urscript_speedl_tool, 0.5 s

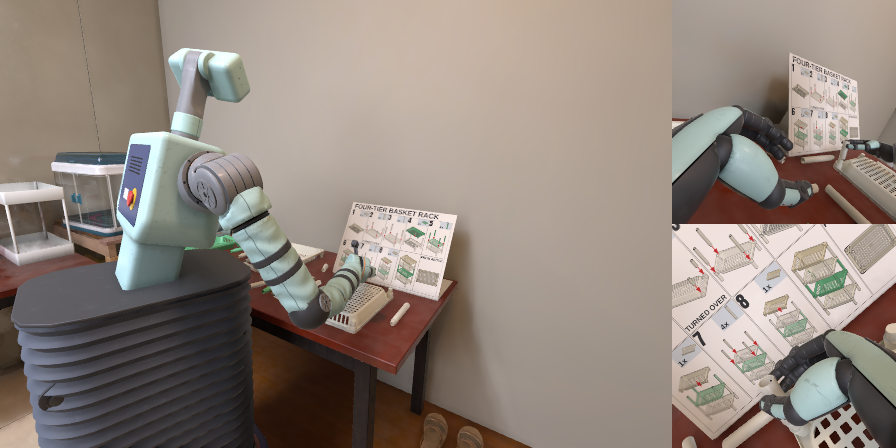R 88 428 1080, -39 29 87, 89 36 28, 13, tips 14 24 104, 20 50 105, 5 50 105. L -249 353 1179, 70 37 -60, -69 13 -72, 36, tips 13 -15 104, 18 -64 105, 3 -63 105. Base. Camera 1109, 0 24 97, 100 -2 0

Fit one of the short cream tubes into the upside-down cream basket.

speedl(in_tool([-0.007, -0.023, 0.002, -0.14, 0.00, -0.41]), a=5) # right
rq_move(255) # right
set_thumb([-0.002, -0.002, 0.000]) # right
set_index([0.000, 0.000, 0.000]) # right
set_middle([0.000, 0.000, 0.000]) # right
speedl(in_tool([0.000, 0.000, 0.000, 0.00, 0.00, 0.00]), a=5) # left
rq_move(142) # left
set_thumb([0.000, 0.000, 0.000]) # left
set_index([0.000, 0.000, 0.000]) # left
set_middle([0.000, 0.000, 0.000]) # left
set_base([0.000, 0.000, 0.000])
